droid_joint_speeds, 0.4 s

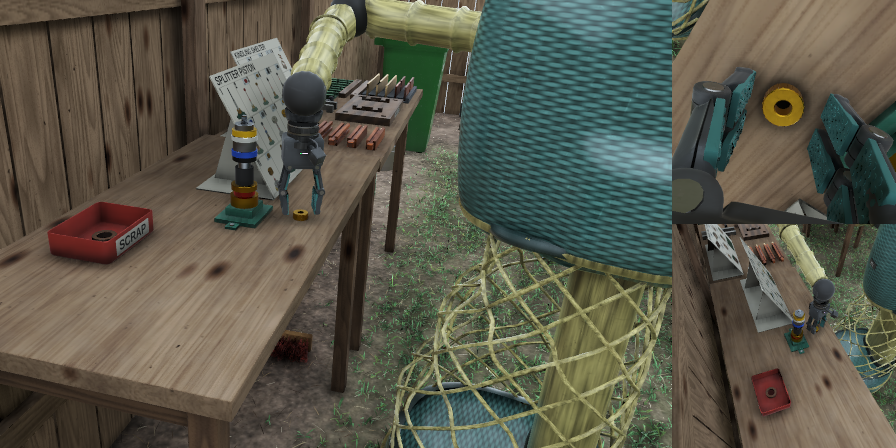R joints 93 11 75 119 -94 -76 -17, 481 164 835, 0 0 -100, 82 57 0, 53. Torso joints 617. Base. Camera -53 1209 1304, 36 -84 -40, -91 -42 6

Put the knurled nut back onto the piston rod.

[0.00, 0.00, 0.00, 0.01, 0.00, 0.00, 0.01, 0.52, 0.000, 0.000, 0.000, 0.000]
